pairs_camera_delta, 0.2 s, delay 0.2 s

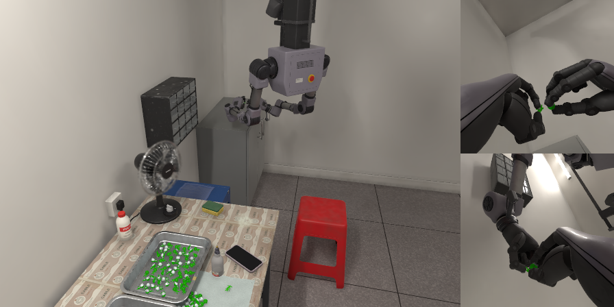R 141 -384 2636, -90 -21 38, -30 -34 -89, 8, tips 15 33 125, 21 57 126, 5 55 125, -12 42 58, -28 39 52. L 108 -394 2658, 42 -9 90, 2 100 10, 0, tips 16 -34 108, 22 -54 110, 5 -44 71, -11 -41 63, -27 -38 56. Base. Camera 1797, -2 -90 -45

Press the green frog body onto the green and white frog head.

R: position x=-2 y=+0 z=+1 rotation rx=-0.2 ry=+0.7 rz=-0.2 grip=-8 thumb thumb_x=+2 thumb_y=+9 thumb_z=-2 index index_x=-1 index_y=-6 index_z=-2 middle middle_x=+0 middle_y=-2 middle_z=-1 ring ring_x=+0 ring_y=+0 ring_z=+0 little little_x=+0 little_y=+0 little_z=+0 | L: position x=+0 y=+0 z=+0 thumb thumb_x=+0 thumb_y=-1 thumb_z=-1 index index_x=+0 index_y=+2 index_z=-1 middle middle_x=+0 middle_y=+0 middle_z=+0 ring ring_x=+0 ring_y=+0 ring_z=+0 little little_x=+0 little_y=+0 little_z=+0 | base forward=+0 left=+0 turn_left=+0.0
